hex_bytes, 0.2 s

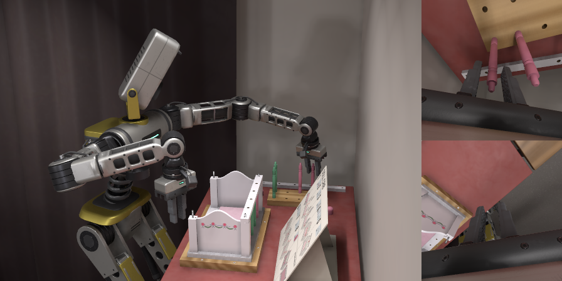R -113 669 1326, 0 100 1, -68 1 -73, 21. L 385 831 2006, 16 97 18, -74 -1 67, 32. Base. Camera 951, -1 32 95, 100 3 0

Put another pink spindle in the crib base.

800800800800800800CF78287F987E800800800B4D800800800
